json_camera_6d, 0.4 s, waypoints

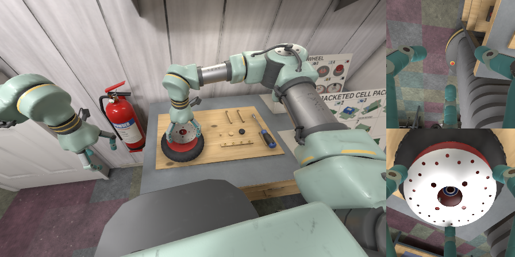R -43 13 579, 0 65 76, 24 74 -63, 115, tips 0 -66 147, 56 32 147, -57 32 147. L -315 90 458, 0 64 76, 70 -54 46, 70, tips 0 43 147, 37 -21 147, -37 -21 147. Base. Head -13 49. Camera 556, 0 -65 -76
{"right": {"position": [-0.043, 0.013, 0.579], "rotation": [0.971, -0.185, 0.152, 0.239, 0.736, -0.633], "gripper": 0.115, "thumb": [0.000, -0.066, 0.147], "index": [0.056, 0.032, 0.147], "middle": [-0.057, 0.032, 0.147]}, "left": {"position": [-0.315, 0.090, 0.458], "rotation": [-0.711, -0.538, 0.452, 0.703, -0.543, 0.460], "gripper": 0.070, "thumb": [0.000, 0.043, 0.147], "index": [0.037, -0.021, 0.147], "middle": [-0.037, -0.021, 0.147]}, "base": [0.000, 0.000, 0.000], "head": [-0.220, 0.861]}

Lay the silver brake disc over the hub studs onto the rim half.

{"right": {"position": [-0.050, 0.022, 0.583], "rotation": [0.973, -0.175, 0.154, 0.233, 0.738, -0.633], "gripper": 0.100, "thumb": [0.000, -0.058, 0.148], "index": [0.046, 0.025, 0.148], "middle": [-0.047, 0.025, 0.148]}, "left": {"position": [-0.314, 0.090, 0.458], "rotation": [-0.711, -0.538, 0.452, 0.703, -0.543, 0.460], "gripper": 0.070, "thumb": [0.000, 0.043, 0.147], "index": [0.037, -0.021, 0.147], "middle": [-0.037, -0.021, 0.147]}, "base": [0.000, 0.000, 0.000], "head": [-0.220, 0.861]}
